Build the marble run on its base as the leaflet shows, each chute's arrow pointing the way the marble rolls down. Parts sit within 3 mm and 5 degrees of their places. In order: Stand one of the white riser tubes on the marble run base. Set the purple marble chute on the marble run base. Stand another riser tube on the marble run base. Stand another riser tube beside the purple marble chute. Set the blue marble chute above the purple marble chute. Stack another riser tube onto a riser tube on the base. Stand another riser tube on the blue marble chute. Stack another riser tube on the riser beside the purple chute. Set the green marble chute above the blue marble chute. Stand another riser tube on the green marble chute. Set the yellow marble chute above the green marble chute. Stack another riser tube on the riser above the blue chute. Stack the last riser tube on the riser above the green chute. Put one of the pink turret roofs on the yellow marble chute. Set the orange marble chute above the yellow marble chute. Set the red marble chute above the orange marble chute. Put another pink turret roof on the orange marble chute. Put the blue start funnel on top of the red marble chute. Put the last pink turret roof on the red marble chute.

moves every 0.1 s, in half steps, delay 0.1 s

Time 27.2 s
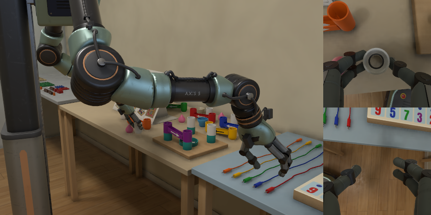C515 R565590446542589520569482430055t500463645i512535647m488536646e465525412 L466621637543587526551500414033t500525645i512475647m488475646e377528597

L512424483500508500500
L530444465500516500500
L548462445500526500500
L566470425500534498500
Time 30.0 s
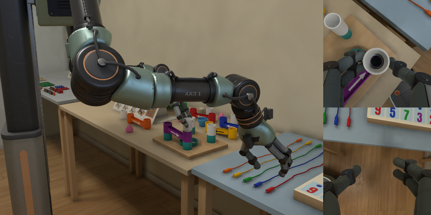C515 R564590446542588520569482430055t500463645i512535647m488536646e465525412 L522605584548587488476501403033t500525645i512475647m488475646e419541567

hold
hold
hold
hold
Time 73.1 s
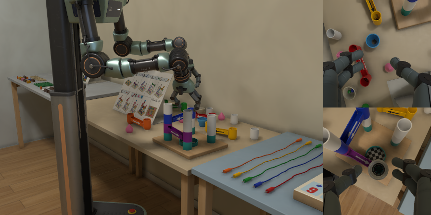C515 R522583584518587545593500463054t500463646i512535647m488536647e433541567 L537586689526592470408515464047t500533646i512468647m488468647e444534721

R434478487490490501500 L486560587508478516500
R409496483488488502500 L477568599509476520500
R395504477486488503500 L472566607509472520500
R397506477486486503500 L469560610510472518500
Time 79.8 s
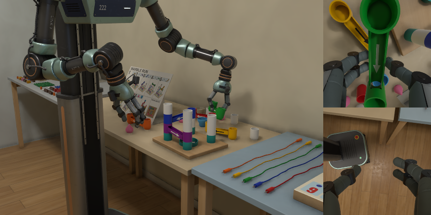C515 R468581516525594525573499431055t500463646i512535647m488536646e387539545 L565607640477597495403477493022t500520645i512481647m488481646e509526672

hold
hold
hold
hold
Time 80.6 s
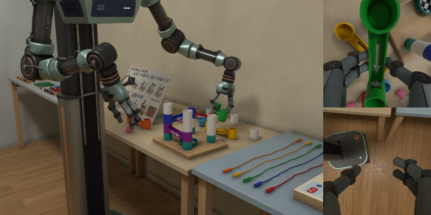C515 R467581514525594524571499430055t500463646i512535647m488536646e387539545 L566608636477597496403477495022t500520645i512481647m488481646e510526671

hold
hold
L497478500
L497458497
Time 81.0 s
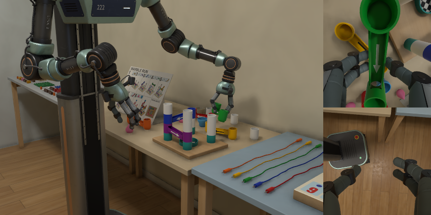C515 R467581515525594524571499430055t500463646i512535647m488536646e387539545 L566607637477597495403477495022t500520645i512481647m488481646e510525671

L494440495501498498500
L485434487501494498500
L466442469502486494500
L447458448504476493500
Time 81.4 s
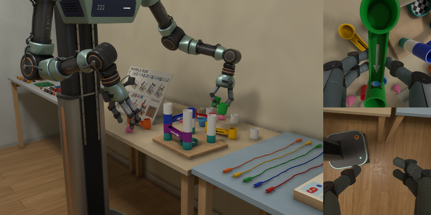C515 R467581515525594524571499430055t500463646i512535647m488536646e387539545 L564596635479598496403478492022t500520645i512481647m488481646e509521679

L427472425505466488500
L417478412507460485500
L410478405507458485500
L413478405507458485500
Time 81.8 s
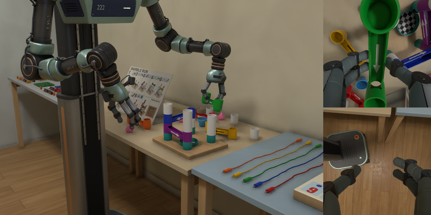C515 R467581515525594524571499430055t500463646i512535647m488536646e387539545 L550590619489599496406488468022t500520645i512481647m488481646e496530674

L422482419508464488500
L435486432506470490500
L453488453505478491500
L471492470502486494500
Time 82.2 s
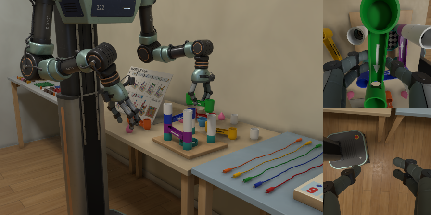C515 R467581514525594524571499430055t500463646i512535647m488536646e387539545 L535587603498600499416498446022t500520645i512481647m488481646e475539654

L486496488501494498500
hold
hold
L500498500500500500500
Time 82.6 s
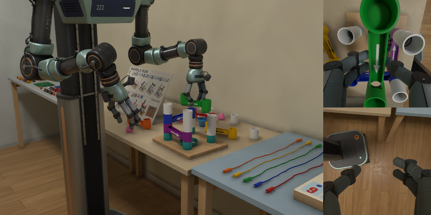C515 R467581514525594524571499430055t500463646i512535647m488536646e387539545 L532586600500600500418500442022t500520645i512481647m488481646e472540650

Li500510496
L497498500
hold
hold
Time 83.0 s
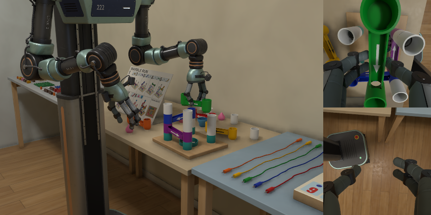C515 R467581514525594524571499430055t500463646i512535647m488536646e387539545 L532586600500600500418500442022t500520645i512481646m488481646e472540650

L500500503
hold
L500500503
hold
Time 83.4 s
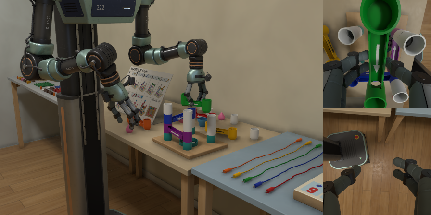C515 R467581514525594524571499430055t500463646i512535647m488536646e387539545 L533587600500600500418500442022t500520645i512481646m488481646e472540650

hold
hold
L504500514
L510504529
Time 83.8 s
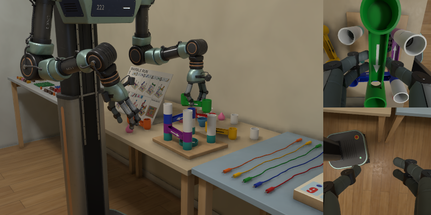C515 R467581514525594524571499430055t500463646i512535647m488536646e387539545 L533587601500600500419500442022t500520645i512481646m488481646e473540652

L521510552
L531514568
L533516572
L528516563
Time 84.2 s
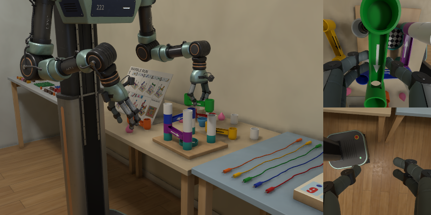C515 R467581515525594524571499430055t500463646i512535647m488536646e387539545 L539590613500600500418500442022t500520645i512481646m488481646e482534669

L518520544
L509524523
L501524508
L497520500
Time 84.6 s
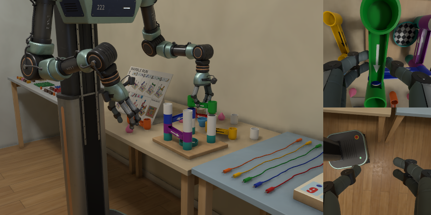C515 R467581515525594524571499430055t500463646i512535647m488536646e387539545 L542595619500600500418500442022t500520645i512481646m488481646e486531675

L497516500
L499512502
L499506502
hold
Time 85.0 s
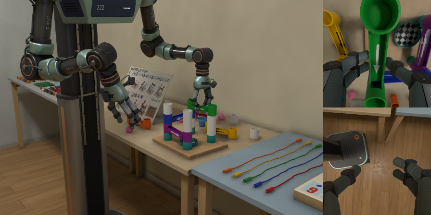C515 R467581515525594524571499430055t500463646i512535647m488536646e387539545 L542598619500600500418500442022t500520645i512481646m488481646e485531674

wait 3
L498498499
hold
L498498499
hold
hold
Lt500494498i500505499m500505499
L497496500t500500499i500501500m500501500
Lt500502500i500498500m500499500
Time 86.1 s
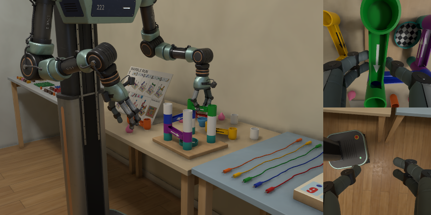C515 R467581515525594524571499430055t500463646i512535647m488536646e387539545 L542597619500600500418500442023t500521645i512480646m488480647e484532674

L499494502t500502500i500497500m500497500
L499484502t500503500i500496500m500496500
L499470502t500508500i500492500m500492500
L500454503500498497500t500515500i500485500m500485500
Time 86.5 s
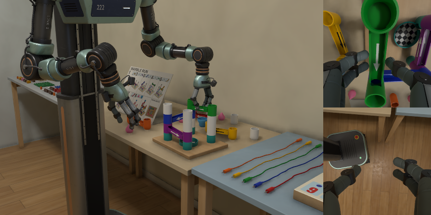C515 R467581514525594524571499430055t500463646i512535647m488536646e387539545 L542595619500600500418500442032t500525645i512476646m488476647e486531675

L505444510500496497500i500487500
L515458523498490496500
L529478540496482492500
L548504564493470486500
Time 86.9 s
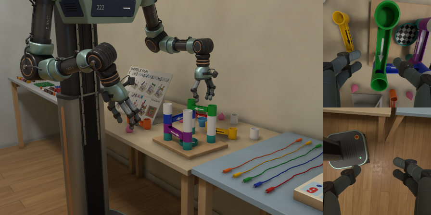C515 R467581514525594524571499430055t500463646i512535647m488536646e387539545 L545586623504600499423502436056t500537645i512464646m488464647e493523685

L564520583491462482500
L572530592491456479500
L573530593490456478500
L573530596490454478500
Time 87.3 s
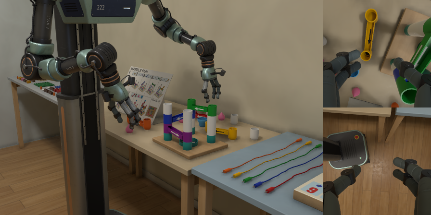C515 R467581515525594524571499430055t500463646i512535647m488536646e387539545 L560592641518598496445507416057t500538645i512463646m488463647e503503700

L572530595491454477500
L573532593491454477500
L573530593491454477500
L575530594491454477500
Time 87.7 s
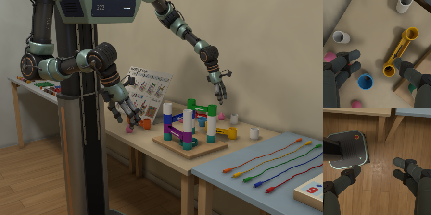C515 R467581515525594524571499430055t500463646i512535647m488536646e387539545 L576599661534594498477507403057t500538645i512463646m488463647e505497702

L572530592491456477500
L567532588491458479500
L559532576493464481500
L543542552496472486500
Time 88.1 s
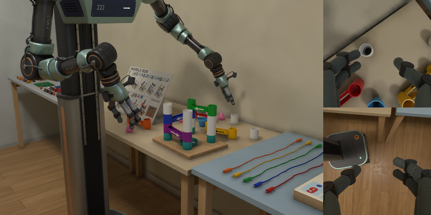C515 R467581515525594524571499430055t500463646i512535647m488536646e387539545 L590605679547588504506501400057t500538645i512463646m488463647e504505698

L524550531499482492500
L509546511
L502538501500498497500
L498520499
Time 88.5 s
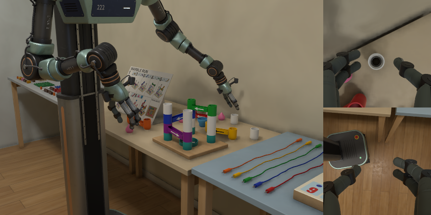C515 R467581515525594524571499430055t500463646i512535647m488536646e387539545 L594615684549587507514500401057t500538645i512463646m488463647e503515690

L497506497
hold
hold
hold
hold
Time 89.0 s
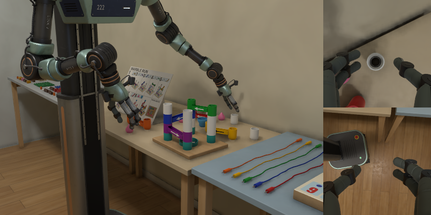C515 R467581515525594524571499430055t500463646i512535647m488536646e387539545 L594616684550586507514500401057t500538645i512463646m488463647e503516689

L499514502t500495500i500505500m500505500
L497532503
L497548500t500495500i500505500m500505500
L497554500t500495500i500505500m500505500
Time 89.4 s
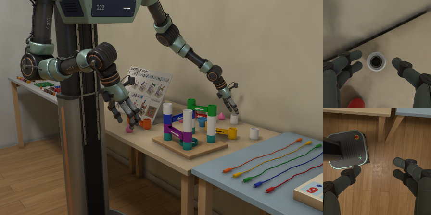C515 R467581515525594524571499430055t500463646i512535647m488536646e387539545 L594622684550587507514500401049t500533645i512467646m488468647e504520684

L498546499t500495500i500505500m500505500
L498530499t500495500i500505500m500506500
L498514499t500495500i500505500m500506500
Lt500495500i500505500m500506500
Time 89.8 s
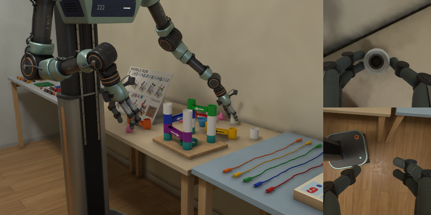C515 R467581515525594524571499430055t500463646i512535647m488536646e387539545 L594630684550586507514500401038t500528645i512473646m488474647e507524676

Lt500495500i500505500m500506500
L497498500t500501500i500501500m500501500
Lt500495498i500503499m500504498
Lt500490497i500506498m500507497
L497496500t500486496i500508498m500509497
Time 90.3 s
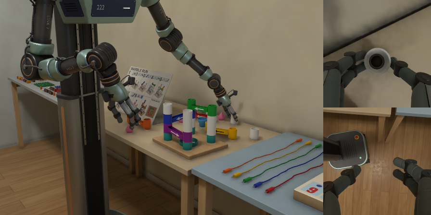C515 R467581515525594524571499430055t500463646i512535647m488536646e387539545 L594630684550586507514500401034t500527645i512475647m488476647e507524675

L497488500i500508498
L498478499502502501500m500510498
L498464496503506503500
L498454487506514505500i500509498
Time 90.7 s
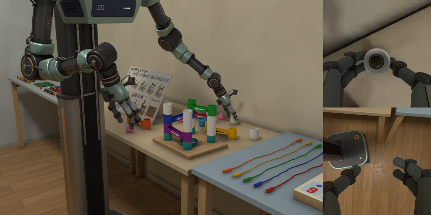C515 R467581515525594524571499430055t500463646i512535647m488536646e387539545 L594627684549587507513500401032t500525645i512476646m488476647e506522680

L494458474511530512500
L491466458516546519500
L486468446519564524500
L479466435521576528500
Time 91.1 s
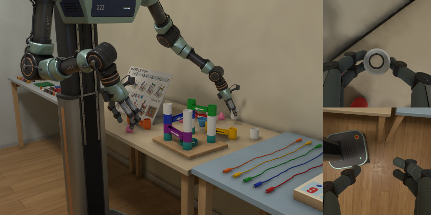C515 R467581515525594524571499430055t500463646i512535647m488536646e387539545 L593620677542591504489509401032t500525645i512476646m488476647e505518685

L472464431517584530500
L469462432511582527500
L463458432508586525500
L459458437505586522500
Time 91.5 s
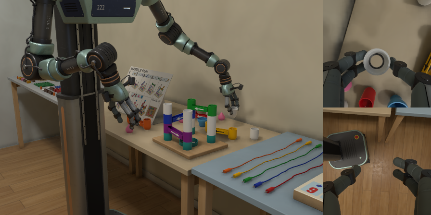C515 R467581515525594524571499430055t500463646i512535647m488536646e387539545 L587613663523597495434512426032t500525645i512476646m488476647e508516687

L454456440502588523500
L451452443498586521500
L449448446493588520500
L446450449492586519500
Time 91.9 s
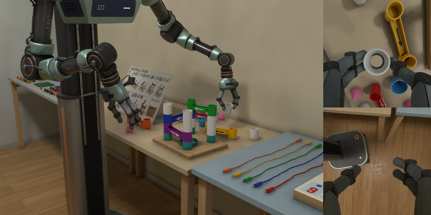C515 R467581515525594524571499430055t500463646i512535647m488536646e387539545 L577604651502599488402500479032t500525645i512476646m488476647e510513688

L445448454489586517500
L443444459486586517500
L439442464483588517500
L438442468480586517500
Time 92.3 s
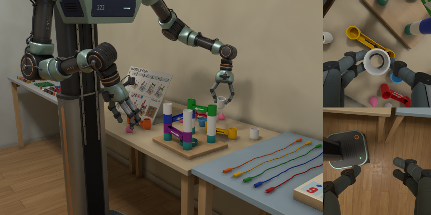C515 R467581515525594524571499430055t500463646i512535647m488536646e387539545 L565593641481597485409488540032t500525645i512476646m488476647e512511689

L438440474477586518500
L437438478476584516500
L440440484476580516500
L447446489477572515500
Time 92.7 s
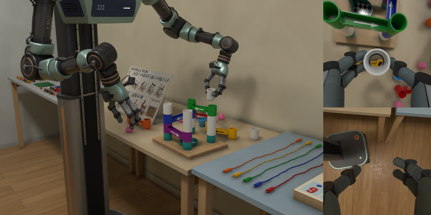C515 R467581515525594524571499430055t500463646i512535647m488536646e387539545 L552581636462592488451491586032t500525645i512476646m488476647e514508691

L458458494481554513500
L471470497487538510500
L484486500493518505500
L493494499
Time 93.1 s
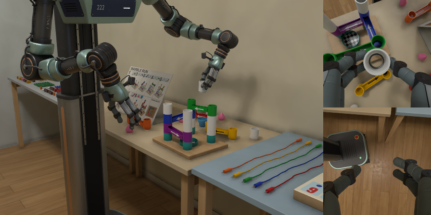C515 R467581515525594524571499430055t500463646i512535647m488536646e387539545 L545573635451587493485499599032t500525645i512476646m488476647e514507690

hold
hold
L483504499500500500500
L467510496
L448516493
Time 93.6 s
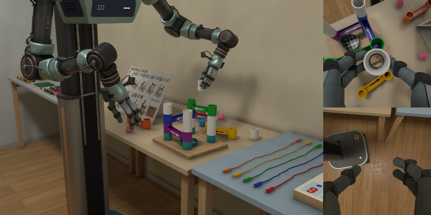C515 R467581515525594524571499430055t500463646i512535647m488536646e387539545 L543574635451587493485500599032t500525645i512476646m488476647e513507691

L440520491500500497500
L450526494
L471530497
L491526498
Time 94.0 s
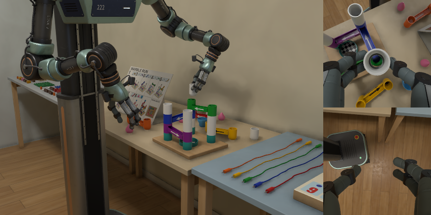C515 R467581515525594524571499430055t500463646i512535647m488536646e387539545 L533579634452587493485500599032t500525645i512476646m488476647e507509693

L496520499
L498516499
L497514500
hold
